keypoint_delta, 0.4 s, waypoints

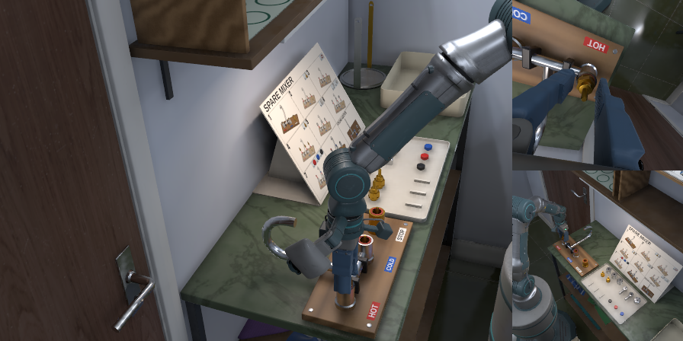R 106 836 851, -2 100 -6, -35 -6 -93, 38. Base. Camera 924, -4 55 84, 100 8 0

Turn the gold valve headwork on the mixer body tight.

R509500503463500494567500507 B500500500
